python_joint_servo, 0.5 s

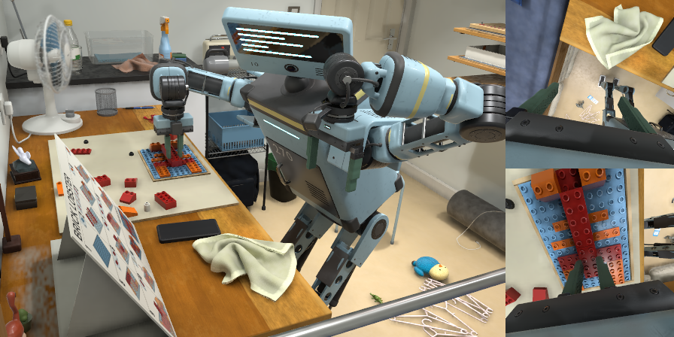R joints 131 55 -88 126 -77 95 -7, 403 -226 53, 0 0 -100, -98 19 0, 25. L joints 37 121 22 116 131 -100 34, 333 384 227, 0 0 -100, 0 -100 0, 110. Torso joints 378. Base. Camera 973 1022 645, -52 -74 -42, -83 55 5
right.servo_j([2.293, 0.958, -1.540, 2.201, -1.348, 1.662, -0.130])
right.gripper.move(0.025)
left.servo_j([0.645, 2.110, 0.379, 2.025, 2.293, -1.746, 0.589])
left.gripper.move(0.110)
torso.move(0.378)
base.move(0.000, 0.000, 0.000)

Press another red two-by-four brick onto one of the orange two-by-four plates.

right.servo_j([2.312, 0.974, -1.524, 2.203, -1.321, 1.683, -0.121])
right.gripper.move(0.040)
left.servo_j([0.647, 2.110, 0.379, 2.026, 2.293, -1.746, 0.590])
